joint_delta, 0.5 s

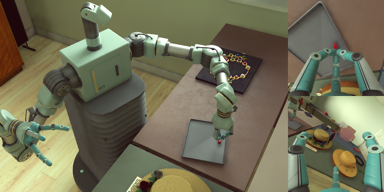R joints -6 38 75 143 -105 95 -126, 314 -385 293, 90 43 -7, 43 -90 5, 142, tips 0 -82 147, 71 41 147, -71 41 147. L joints 87 39 -87 80 -128 109 42, 574 263 54, 0 0 -100, 81 58 0, 5, tips 0 11 147, 9 -5 146, -9 -5 146. Torso joints 246. Base. Camera 1154 -557 1222, -60 43 -68, 62 78 -6

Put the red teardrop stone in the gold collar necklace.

R500500499500500500500500 L497501501499499496501500i500500500m500500500 B500500500
